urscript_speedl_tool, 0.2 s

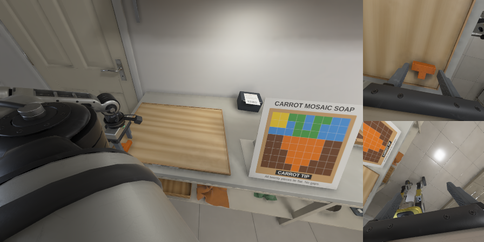R 413 107 -60, 0 100 0, 66 0 -75, 110. L -246 459 362, 0 100 1, -14 1 -99, 70. Base. Head 49 42. Camera 500, 0 67 74, 100 0 0

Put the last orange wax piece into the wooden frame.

speedl(in_tool([0.000, 0.000, 0.000, 0.00, 0.00, 0.00]), a=5) # right
rq_move(0) # right
speedl(in_tool([0.000, 0.001, 0.033, 0.00, 0.00, 0.00]), a=5) # left
rq_move(94) # left
set_base([0.000, 0.000, 0.00])
set_head([0.00, 0.00])
